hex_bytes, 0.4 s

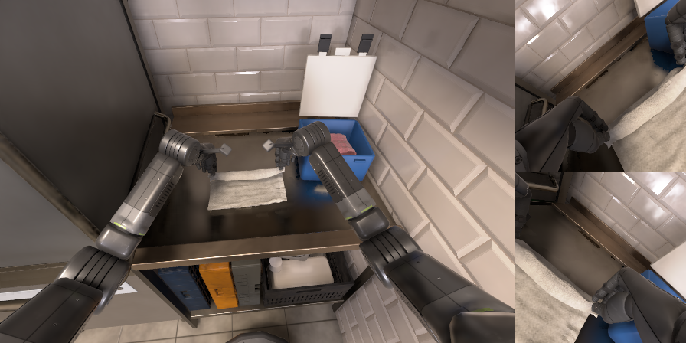R 78 525 541, -8 100 3, -23 -5 97, 0, tips 16 39 125, 22 53 127, 2 47 125, -13 47 121, -28 49 109. L -148 526 516, 7 100 5, -4 5 -100, 0, tips 18 -37 125, 21 -52 126, 8 -49 126, -13 -47 122, -28 -49 110. Base. Head -6 46. Camera 1476, 0 72 70, 100 0 0

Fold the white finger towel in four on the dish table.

8226848F290B7FE803FFF80080080080080080080080080080080080080080080082B97C8E66FC8087FFFFF800800800800800800800800800800800800800800800800800800800800
